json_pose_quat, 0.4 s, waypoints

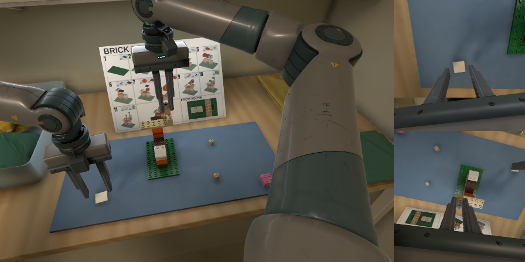R 634 -147 200, -1 0 -100, -17 99 0, 15. L 480 48 53, 0 0 -100, 24 -97 0, 47. Camera 94 -183 585, 74 -7 -67, -10 -100 -1
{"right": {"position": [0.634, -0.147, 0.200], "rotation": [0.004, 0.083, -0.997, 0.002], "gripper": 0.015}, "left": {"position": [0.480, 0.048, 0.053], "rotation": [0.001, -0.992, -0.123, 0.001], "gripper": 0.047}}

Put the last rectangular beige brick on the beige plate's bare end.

{"right": {"position": [0.641, -0.071, 0.166], "rotation": [-0.001, 0.056, -0.998, 0.002], "gripper": 0.000}, "left": {"rotation": [0.000, -0.992, -0.123, 0.001]}}
